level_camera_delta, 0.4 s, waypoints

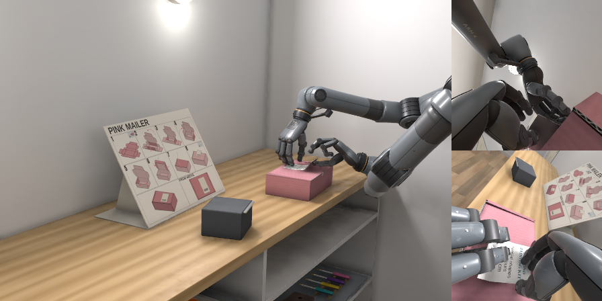R 249 466 1943, 13 99 11, -78 17 -60, 27, tips 16 26 124, 26 70 125, 6 69 125, -14 67 121. L 308 442 1894, -95 32 -4, 32 93 -18, 26, tips 17 -25 124, 25 -67 124, 6 -67 125, -13 -41 66. Base. Camera 1406, 0 22 98, 100 -2 0

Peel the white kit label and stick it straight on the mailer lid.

R520505489500500498504t500500500i500508501m500499500r500500500 L499500500500500500501t500501500i500500500m500500499r500500500 B500500500
